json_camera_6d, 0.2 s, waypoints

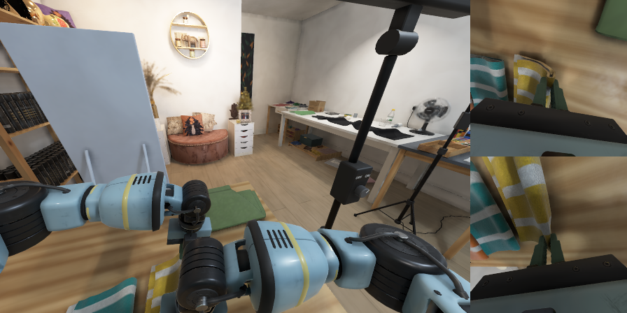R -98 364 319, -23 90 37, 93 9 36, 9. L -149 292 471, -24 90 37, 93 10 35, 10. Base. Head 6 26. Camera 817, 0 -90 -44
{"right": {"position": [-0.098, 0.364, 0.319], "rotation": [-0.290, -0.424, 0.858, 0.928, 0.095, 0.360], "gripper": 0.009}, "left": {"position": [-0.149, 0.292, 0.471], "rotation": [-0.275, -0.424, 0.863, 0.931, 0.105, 0.349], "gripper": 0.010}, "base": [0.000, 0.000, 0.000], "head": [0.099, 0.451]}

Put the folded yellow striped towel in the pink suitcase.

{"right": {"position": [-0.108, 0.319, 0.297], "rotation": [-0.329, -0.415, 0.848, 0.937, -0.029, 0.349], "gripper": 0.006}, "left": {"position": [-0.169, 0.247, 0.450], "rotation": [-0.315, -0.417, 0.853, 0.941, -0.018, 0.339], "gripper": 0.005}, "base": [0.000, 0.000, 0.001], "head": [0.116, 0.455]}
